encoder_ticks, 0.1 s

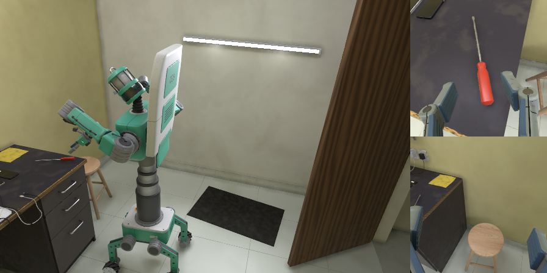R joints 152 112 71 139 86 66 30, 387 -457 363, 90 25 -37, 19 -97 -18, 116. L joints 114 -15 52 95 -110 -77 -45, 526 -33 85, 72 27 -64, 35 -94 0, 58. Torso joints 227. Base. Camera -537 1439 1018, 11 -89 -44, -99 -15 6
3775,3319,2857,3631,3027,2801,2387,116,3347,1877,2640,3124,800,1177,1538,58,227,0,0,2048

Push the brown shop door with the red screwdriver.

3775,3317,2857,3630,3026,2800,2388,116,3307,1883,2626,3093,769,1182,1527,58,227,0,0,2048
